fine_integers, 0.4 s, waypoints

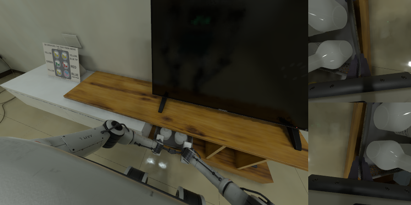R 468 -102 141, 44 1 -90, 90 5 44, 7. L 459 77 140, 45 0 -90, -89 -5 -44, 7. Base. Camera 145 25 981, 63 21 -74, 32 -95 0
46765,-10201,14077,19189,20196,4590,749,45883,7710,13976,-20167,19169,-4690,742,0,0,0

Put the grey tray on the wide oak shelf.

46886,-10199,13501,19228,20277,4393,2,45976,7715,13364,-20193,19148,-4842,15,-29,-1,0
